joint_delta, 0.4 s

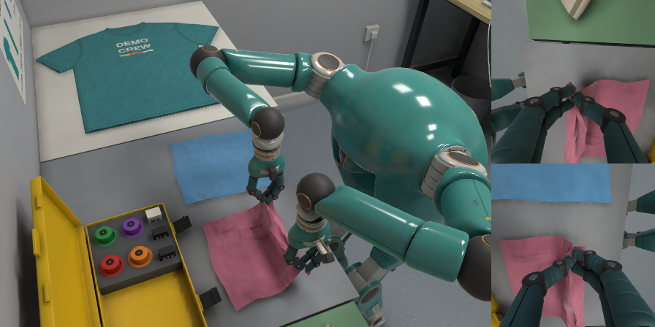R joints 126 54 -72 122 -77 90 105, 395 -43 856, 1 1 -100, -99 15 -1, 0, tips 0 -6 146, 12 6 148, -12 4 146. L joints 142 78 -97 127 -72 79 67, 418 168 855, 0 0 -100, 99 -14 0, 0, tips 0 8 147, 12 -6 147, -12 -5 148. Torso joints 311. Base. Camera 790 581 1689, -34 -63 -70, -88 48 0

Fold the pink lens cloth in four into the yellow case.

R494489496551489485558501t500520489i500482491m500487493 L507519480564484477539500t500479489i500515493m500516492
